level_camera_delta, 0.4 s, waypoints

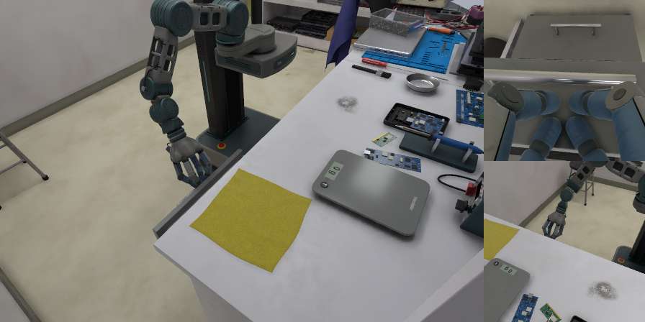R -171 713 644, 38 81 -45, 92 -33 19, 16, tips 0 -19 158, 19 0 157, 0 15 155, -18 0 156. Camera 1266, -3 70 72, 100 4 0

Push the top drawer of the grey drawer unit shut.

R571500451498499498507t500500500i500500500m500507504r497500502
